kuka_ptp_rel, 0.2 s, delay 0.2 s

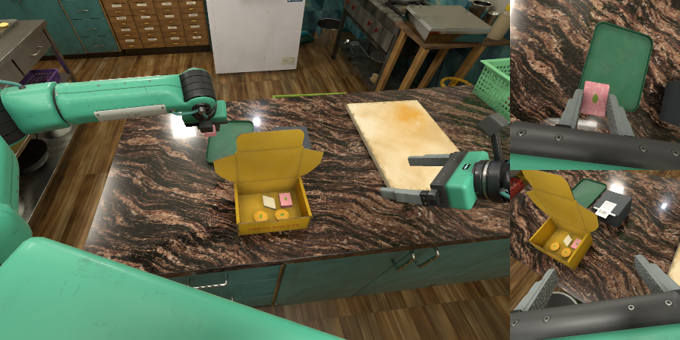R joints 39 62 -37 130 -99 58 -5, 506 -176 1174, 37 67 -64, 87 -50 -1, 110. L joints 79 55 -89 111 -126 81 83, 626 313 1080, 42 18 -89, 40 -92 0, 34. Torso joints 785. Base. Head 17 51. Camera 128 23 1571, 60 18 -78, 29 -96 0

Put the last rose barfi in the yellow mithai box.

R: PTP_REL {A1 0.08, A2 -0.04, A3 0.01, A4 -0.05, A5 0.05, A6 0.07, A7 0.00}
L: PTP_REL {A1 2.87, A2 1.05, A3 -0.28, A4 7.95, A5 2.36, A6 4.59, A7 5.33}
L: GRIP(31.3)
